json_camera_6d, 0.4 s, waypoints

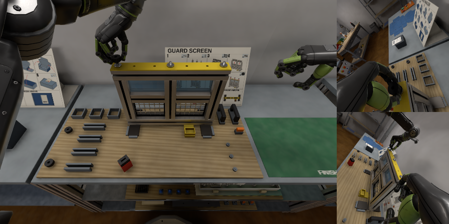R 339 -86 450, -32 53 79, -88 -47 -5, 25, tips 16 19 106, 17 75 108, 6 44 74, -10 40 66, -22 39 59. L -170 -177 507, 0 66 75, 95 -23 20, 25, tips 15 -27 124, 23 -67 125, 6 -68 125, -10 -43 56, -22 -41 51. Base. Head 0 49. Camera 626, 0 -66 -75
{"right": {"position": [0.339, -0.086, 0.450], "rotation": [-0.346, 0.708, -0.616, -0.881, -0.471, -0.046], "gripper": 0.025, "thumb": [0.016, 0.019, 0.106], "index": [0.017, 0.075, 0.108], "middle": [0.006, 0.044, 0.074], "ring": [-0.010, 0.040, 0.066], "little": [-0.022, 0.039, 0.059]}, "left": {"position": [-0.170, -0.177, 0.507], "rotation": [-0.304, -0.719, 0.625, 0.953, -0.228, 0.200], "gripper": 0.025, "thumb": [0.015, -0.027, 0.124], "index": [0.023, -0.067, 0.125], "middle": [0.006, -0.068, 0.125], "ring": [-0.010, -0.043, 0.056], "little": [-0.022, -0.041, 0.051]}, "base": [0.000, 0.000, 0.000], "head": [0.000, 0.849]}

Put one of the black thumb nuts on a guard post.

{"right": {"position": [0.339, -0.086, 0.450], "rotation": [-0.346, 0.708, -0.616, -0.881, -0.470, -0.045], "gripper": 0.025, "thumb": [0.016, 0.019, 0.107], "index": [0.017, 0.075, 0.108], "middle": [0.006, 0.044, 0.073], "ring": [-0.010, 0.040, 0.065], "little": [-0.021, 0.039, 0.059]}, "left": {"position": [-0.171, -0.173, 0.513], "rotation": [-0.303, -0.719, 0.626, 0.953, -0.228, 0.200], "gripper": 0.010, "thumb": [0.015, -0.036, 0.122], "index": [0.023, -0.064, 0.124], "middle": [0.006, -0.063, 0.124], "ring": [-0.010, -0.043, 0.056], "little": [-0.021, -0.041, 0.051]}, "base": [0.000, 0.000, 0.000], "head": [-0.001, 0.848]}
